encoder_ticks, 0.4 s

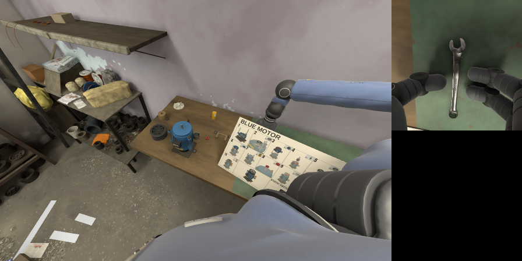R joints 112 87 -132 119 -72 -9 -106, 491 -600 7, 0 -1 -100, -69 -72 0, 29, tips 0 -27 158, 15 25 160, -15 25 160. Torso joints 746. Base. Head -20 49. Camera 127 -36 709, 62 -22 -76, -34 -94 -1
3326,3033,551,3402,1224,1948,844,29,0,-27,158,15,25,160,-15,25,160,746,0,0,2048,1823,2605

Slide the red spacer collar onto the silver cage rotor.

3336,3040,568,3410,1197,1957,850,29,0,-26,158,15,25,160,-15,25,160,746,0,0,2048,1824,2604
